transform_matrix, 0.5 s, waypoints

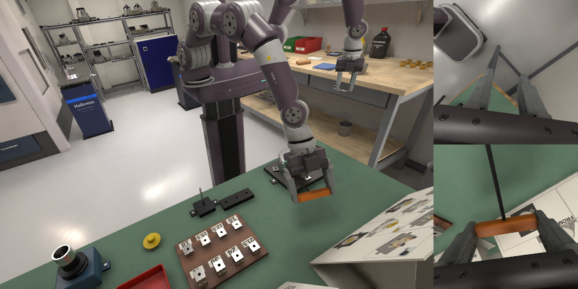R 604 -116 968, 42 -3 -91, 36 92 14, 89. L 296 388 1060, -1 0 -100, 78 62 -1, 40. Base. Camera 874 -485 1420, -78 32 -54, 45 89 -12
right matrix: -0.830 0.362 0.424 0.604 0.386 0.922 -0.031 -0.116 -0.402 0.138 -0.905 0.968; gripper: 0.089
left matrix: -0.624 0.781 -0.007 0.296 0.781 0.624 0.000 0.388 0.004 -0.005 -1.000 1.060; gripper: 0.040
base: 0.000 0.000 0.000

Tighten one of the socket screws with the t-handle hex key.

right matrix: -0.855 -0.010 0.518 0.623 -0.008 1.000 0.005 -0.046 -0.518 0.000 -0.855 0.941; gripper: 0.070
left matrix: -0.624 0.781 -0.007 0.295 0.781 0.624 0.000 0.388 0.004 -0.005 -1.000 1.060
base: 0.000 0.000 0.001
